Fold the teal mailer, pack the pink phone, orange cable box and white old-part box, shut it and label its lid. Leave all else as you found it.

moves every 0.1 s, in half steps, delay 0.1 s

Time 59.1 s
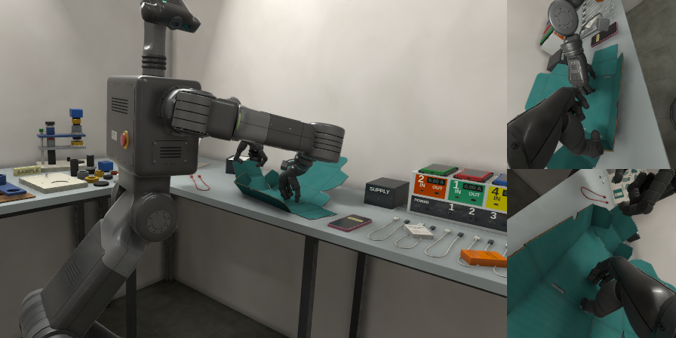C511 R544595599521597514438502578036t515521624i521573625m504573625r488573622l472575609e550531501 L504569608491598516403488520030t516484607i516422608m506456574r490460566l478461560e426548648

Lt498522515i502479514m498459547r498473550l499491537
Lt498522508i504484507m499446538r497443549l493459546
Lt499514502i504493502m500456517r499441529l491438529
Lt500506499i503495499m500476502r499458505l494446506
Lt500503499m500487499r500481498
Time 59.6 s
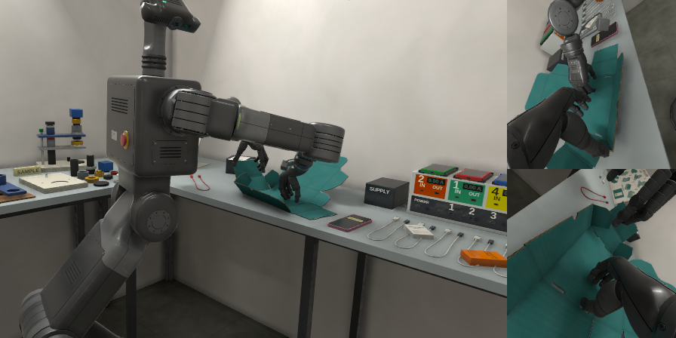C511 R544595599521597514438502578036t515521624i521573625m504573625r488573622l472575609e550531501 L504569608491598516403488520087t515508624i519398625m504413625r488423622l475440606e426548648

Ri501511502 Ll501489495
hold
L500500500
L500524500
L502556498
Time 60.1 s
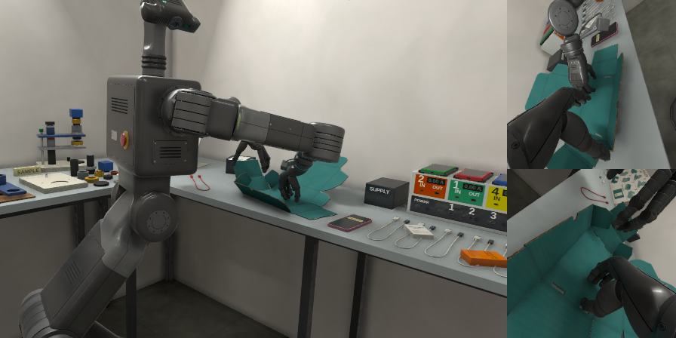C511 R544595599521597514437502578036t515521624i521572626m504573625r488573622l472575609e550531501 L504569608491598516403488520096t516512623i521394624m504394625r487394622l472396603e426548648

L502576498
L502580498
Ri502512501 L506570502500500502500
L514556507502500506500
L521530513501500510500
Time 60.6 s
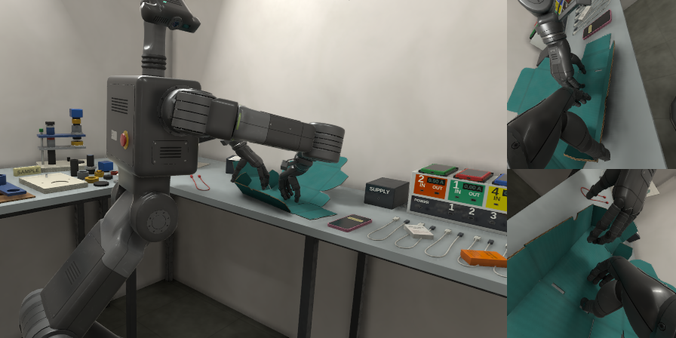C511 R544595599521597514437502578036t515521624i521572626m504573625r488573622l472575609e550531501 L504586608491598516403487519096t516512623i521394624m504394625r487394622l472396602e422555646

Ri502512500 L529508520503500514500
L533494524503500514500
L533492522503500514500t498498501
L531498522503500514500
L527502522503500514500t497495501
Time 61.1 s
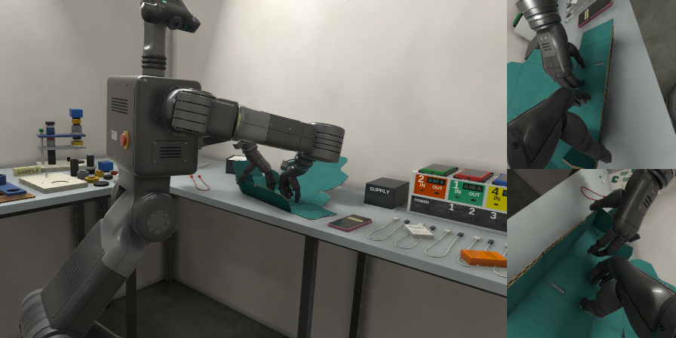C511 R544595599521597514438503578037t515521624i521573625m504573625r488573622l472575609e550531501 L511589612479596519405476519096t517516622i521394624m504394625r487394622l472396602e431554644

L519510515501500514500t497494502
Ri502510502 L510518509501500514500t498493502
R498508496496504500500 L504520504501500510500
R502490492496508500500 L500522502t499492502
R510478469496510498500 L498522502t499493502
